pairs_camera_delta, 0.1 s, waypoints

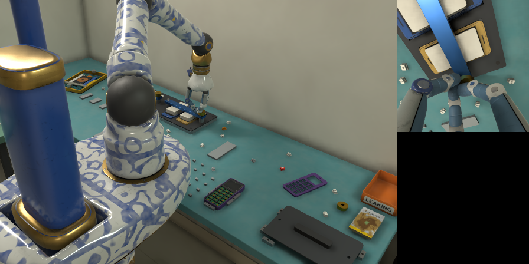R 5 -81 1412, -3 86 50, 100 6 -4, 6, tips 0 -13 146, -6 2 136, -9 -11 140. Base. Camera 1516, 2 -86 -51

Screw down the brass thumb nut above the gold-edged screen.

position x=+7 y=+1 z=+0 rotation rx=+0.0 ry=+0.6 rz=-0.1 grip=+37 thumb thumb_x=+0 thumb_y=-18 thumb_z=+1 index index_x=+32 index_y=+15 index_z=+11 middle middle_x=-20 middle_y=+26 middle_z=+7 | base forward=+0 left=+0 turn_left=+0.0
